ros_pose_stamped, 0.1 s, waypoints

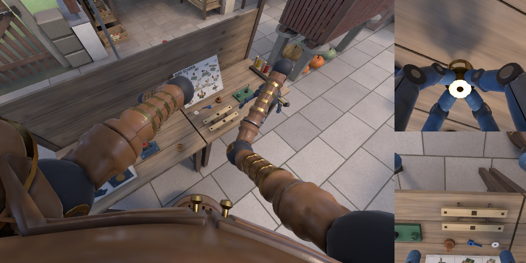R 718 -268 331, 0 0 -100, 0 100 0, 195, tips 0 -110 179, 109 0 179, 0 109 179, -109 0 179. L 643 409 87, -2 0 -100, 92 38 -2, 24, tips 0 22 178, 22 0 178, -1 -22 178, -21 1 178. Base. Camera 106 11 1057, 48 8 -87, 16 -99 0
right_pose: {position: {x: 0.7183, y: -0.2683, z: 0.3306}, orientation: {x: 0.001, y: -1.000, z: 0.001, w: 0.000}}
right_gripper: {position: 0.1954}
right_thumb: {thumb_x: 0.0000, thumb_y: -0.1096, thumb_z: 0.1789}
right_index: {index_x: 0.1094, index_y: 0.0000, index_z: 0.1790}
right_middle: {middle_x: 0.0000, middle_y: 0.1094, middle_z: 0.1790}
right_ring: {ring_x: -0.1094, ring_y: 0.0000, ring_z: 0.1790}
left_pose: {position: {x: 0.6428, y: 0.4087, z: 0.0866}, orientation: {x: -0.556, y: -0.831, z: 0.006, w: 0.006}}
left_gripper: {position: 0.0236}
left_thumb: {thumb_x: 0.0000, thumb_y: 0.0216, thumb_z: 0.1777}
left_index: {index_x: 0.0221, index_y: -0.0003, index_z: 0.1780}
left_middle: {middle_x: -0.0008, middle_y: -0.0215, middle_z: 0.1783}
left_ring: {ring_x: -0.0211, ring_y: 0.0005, ring_z: 0.1779}
base: {forward: 0.0000, left: 0.0000, turn_left: 0.000}

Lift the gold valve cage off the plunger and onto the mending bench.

right_pose: {position: {x: 0.7179, y: -0.2685, z: 0.3308}, orientation: {x: 0.001, y: -1.000, z: 0.001, w: 0.000}}
left_pose: {position: {x: 0.6443, y: 0.4082, z: 0.0537}, orientation: {x: -0.567, y: -0.824, z: 0.000, w: 0.000}}
left_gripper: {position: 0.0090}
left_thumb: {thumb_x: 0.0000, thumb_y: -0.0041, thumb_z: 0.1613}
left_index: {index_x: -0.0141, index_y: 0.0030, index_z: 0.1529}
left_middle: {middle_x: 0.0034, middle_y: 0.0155, middle_z: 0.1523}
left_ring: {ring_x: 0.0147, ring_y: -0.0029, ring_z: 0.1520}
base: {forward: 0.0000, left: 0.0001, turn_left: 0.000}
